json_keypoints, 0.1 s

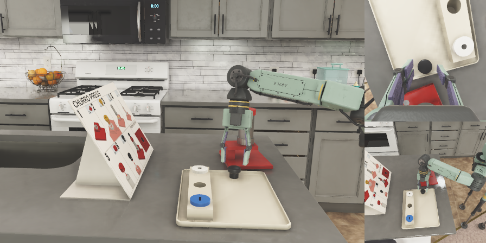R 698 260 68, 2 23 -97, 100 -9 0, 55. Base. Camera 643 1209 400, 22 -95 -23, -97 -23 1
{"arm": {"points": [695.6, 233.0, 184.8, 660.4, 263.4, 68.0, 735.0, 256.5, 67.8]}, "base": [0.0, 0.0, 0.000]}

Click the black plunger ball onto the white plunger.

{"arm": {"points": [695.1, 233.8, 163.8, 659.9, 264.3, 47.0, 734.5, 257.4, 46.8]}, "base": [-0.2, -0.1, 0.000]}
